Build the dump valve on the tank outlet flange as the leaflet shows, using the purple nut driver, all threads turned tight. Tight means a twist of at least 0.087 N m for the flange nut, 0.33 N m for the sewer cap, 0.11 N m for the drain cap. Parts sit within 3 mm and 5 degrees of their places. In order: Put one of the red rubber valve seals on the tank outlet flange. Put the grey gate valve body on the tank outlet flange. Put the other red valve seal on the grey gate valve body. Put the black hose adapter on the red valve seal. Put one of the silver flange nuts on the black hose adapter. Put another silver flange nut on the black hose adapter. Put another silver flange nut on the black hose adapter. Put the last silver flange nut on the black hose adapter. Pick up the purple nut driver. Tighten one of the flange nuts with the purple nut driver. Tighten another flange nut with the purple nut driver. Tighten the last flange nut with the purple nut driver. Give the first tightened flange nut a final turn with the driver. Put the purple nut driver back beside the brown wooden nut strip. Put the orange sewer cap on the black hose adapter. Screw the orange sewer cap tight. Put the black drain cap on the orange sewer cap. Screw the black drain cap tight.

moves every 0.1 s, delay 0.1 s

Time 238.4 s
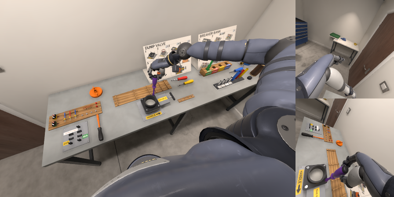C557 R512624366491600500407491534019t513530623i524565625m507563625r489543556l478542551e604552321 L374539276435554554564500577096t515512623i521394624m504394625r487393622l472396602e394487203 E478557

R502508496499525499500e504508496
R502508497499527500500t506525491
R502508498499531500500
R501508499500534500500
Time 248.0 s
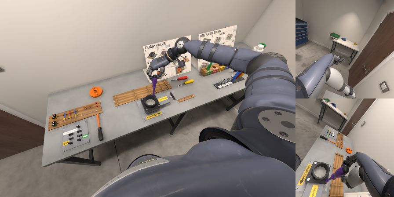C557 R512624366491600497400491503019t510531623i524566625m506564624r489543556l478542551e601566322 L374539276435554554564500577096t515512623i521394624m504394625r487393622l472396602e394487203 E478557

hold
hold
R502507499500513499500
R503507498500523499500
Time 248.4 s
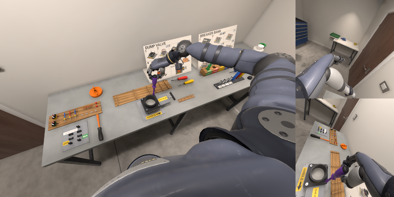C557 R512624366490599497402491515019t511531623i524566625m506563624r489543556l478542551e604565320 L374539276435554554564500577096t515512623i521394624m504394625r487393622l472396602e395487203 E478557

R503507497500518500500
hold
R500507499t508525491
R500507500499500499500
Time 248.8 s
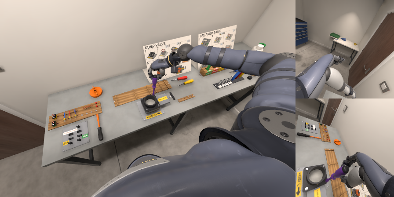C557 R512624366490599500407491536019t511530623i524566625m506563624r489543556l478542551e606563318 L374539276435554554564500577096t515512623i521394624m504394625r487393622l472396602e394487203 E478557

hold
hold
R502507498499513499500
R502507498499524499500
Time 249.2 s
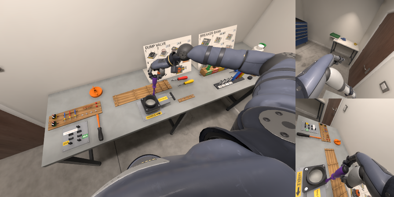C557 R512624366490600500407491536019t512530623i524566625m506563624r489543556l478542551e606563318 L374539276435554554564500577096t515512623i521394624m504394625r487393622l472396602e395487203 E478557

R501507498500518500500e504497497
R500507498500507500500
hold
hold
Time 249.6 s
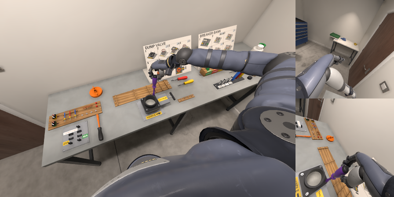C557 R512624366491600502418491556019t512530623i524566625m506563624r489543556l478542551e607562317 L374539276435554554564500577096t515512623i521394624m504394625r487393622l472396602e394487203 E478557

R501507499499513500500
R501507498499523500500
R501507498499518500500
hold
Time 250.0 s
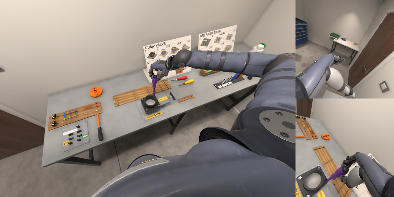C557 R512624365491600503428491569019t512530623i524566625m506563624r489543556l478542551e607563316 L374539276435554554564500577096t515512623i521394624m504394625r487393622l472396602e394487203 E478557

hold
hold
R501507499500512499500
R501507498500524499500
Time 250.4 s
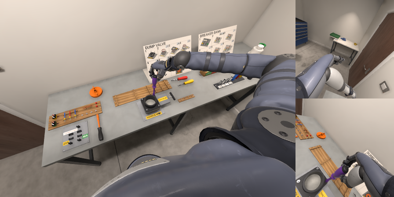C557 R513624365491600504432491573019t513530623i524566625m506563624r489543556l478542551e607564317 L374539276435554554564500577096t515512623i521394624m504394625r487393622l472396602e394487203 E478557

R500507497499529500500
R499506498500527501500
R499506499500517500500
R500506500500507500500
